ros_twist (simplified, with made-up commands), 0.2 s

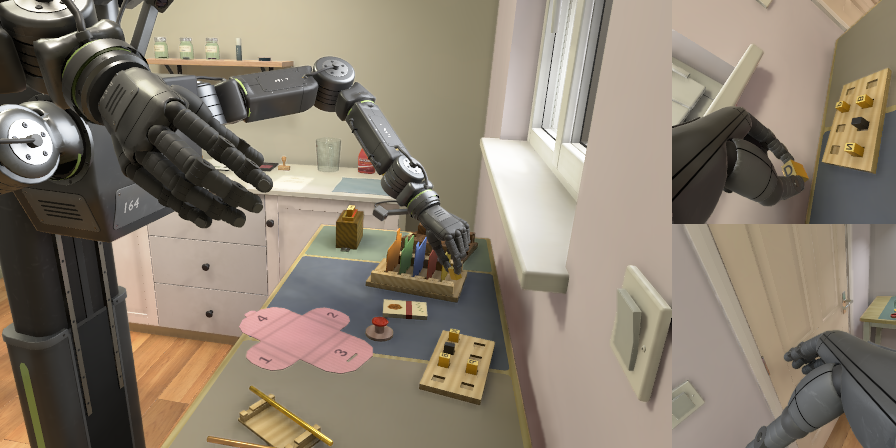R 481 -340 425, 73 37 -57, 47 -88 2, 81, tips 13 -10 103, 18 89 104, 3 90 105, -11 90 102, -24 88 86. L 587 225 124, 35 -3 -93, -68 68 -28, 6, tips 13 -25 105, 14 -51 106, 5 -37 55, -9 -35 48, -18 -34 44. Base. Camera 654 -664 513, -30 89 -34, 95 32 1

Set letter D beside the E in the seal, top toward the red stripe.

right_twist: {linear: {x: 0.000, y: 0.000, z: 0.000}, angular: {x: 0.00, y: 0.00, z: 0.00}}
right_gripper: {position: 0.081}
right_thumb: {thumb_x: 0.000, thumb_y: 0.000, thumb_z: 0.000}
right_index: {index_x: 0.000, index_y: 0.000, index_z: 0.000}
right_middle: {middle_x: 0.000, middle_y: 0.000, middle_z: 0.000}
right_ring: {ring_x: 0.000, ring_y: 0.000, ring_z: 0.000}
right_little: {little_x: 0.000, little_y: 0.000, little_z: 0.000}
left_twist: {linear: {x: -0.053, y: 0.047, z: 0.029}, angular: {x: 0.10, y: -0.06, z: -0.42}}
left_gripper: {position: 0.000}
left_thumb: {thumb_x: 0.000, thumb_y: 0.000, thumb_z: 0.000}
left_index: {index_x: 0.000, index_y: 0.000, index_z: 0.000}
left_middle: {middle_x: 0.000, middle_y: 0.000, middle_z: 0.000}
left_ring: {ring_x: 0.000, ring_y: 0.000, ring_z: 0.000}
left_little: {little_x: 0.000, little_y: 0.000, little_z: 0.000}
cmd_vel: {linear: {x: 0.000, y: 0.000}, angular: {z: 0.00}}
